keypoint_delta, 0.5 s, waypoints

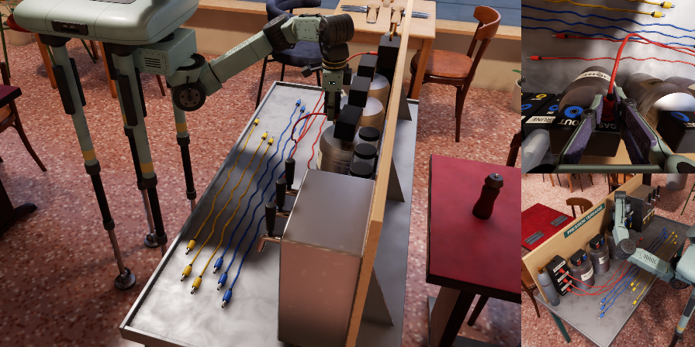R 198 651 1114, 5 100 7, 22 -8 97, 16. Base. Camera 922, 0 62 79, 100 0 0

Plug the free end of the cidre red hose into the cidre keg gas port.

R475508501516497505511500474 B500500500
